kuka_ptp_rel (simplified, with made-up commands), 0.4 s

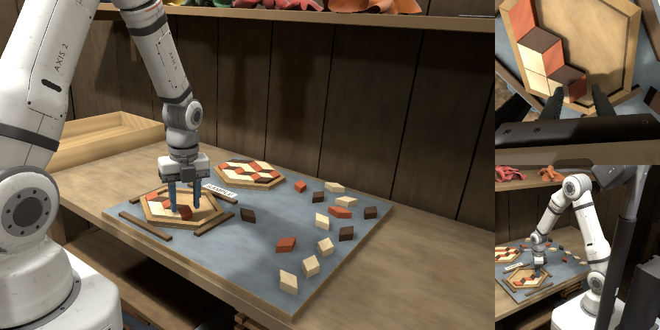R joints -8 24 128 0 27 -51, 459 59 59, 0 0 -100, 86 -51 0, 44. Torso joints 533. Base. Camera -115 -536 495, 75 55 -37, 60 -80 4

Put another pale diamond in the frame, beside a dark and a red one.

PTP_REL {A1 4.91, A2 0.21, A3 -3.99, A4 0.06, A5 3.83, A6 -1.34}
